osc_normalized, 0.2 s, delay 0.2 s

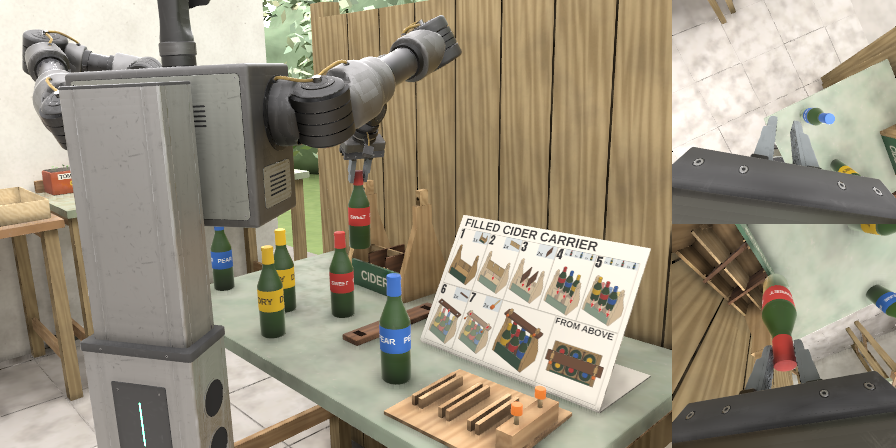R 652 -149 315, 34 26 -90, -59 81 1, 28. L 504 353 343, 36 12 -93, 33 -94 0, 20. Camera -957 -619 592, 92 31 -23, 31 -95 -5

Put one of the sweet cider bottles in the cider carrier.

[0.190, -0.124, -0.006, -0.003, 0.003, 0.166, 1.00, 0.000, 0.000, 0.000, 0.000, 0.000, 0.000, 0.63]
